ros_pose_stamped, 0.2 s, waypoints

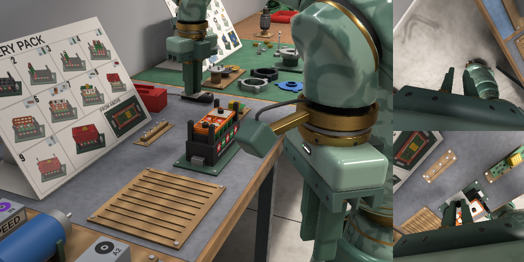R 465 -112 131, 0 -1 -100, -81 -59 1, 12. L 365 485 176, 0 0 -100, 14 -99 0, 21. Base. Camera 509 838 467, -5 -90 -42, -100 6 0
right_pose: {position: {x: 0.4648, y: -0.1122, z: 0.1312}, orientation: {x: 0.892, y: -0.453, z: 0.000, w: 0.004}}
right_gripper: {position: 0.0125}
left_pose: {position: {x: 0.3647, y: 0.4854, z: 0.1757}, orientation: {x: 0.998, y: 0.069, z: 0.000, w: 0.000}}
left_gripper: {position: 0.0215}
base: {forward: 0.0000, left: 0.0000, turn_left: 0.000}

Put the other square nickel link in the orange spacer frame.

right_pose: {position: {x: 0.4501, y: -0.0646, z: 0.1281}, orientation: {x: 0.898, y: -0.439, z: -0.002, w: 0.000}}
right_gripper: {position: 0.0086}
left_pose: {position: {x: 0.3644, y: 0.4857, z: 0.1759}, orientation: {x: 0.998, y: 0.069, z: 0.000, w: 0.001}}
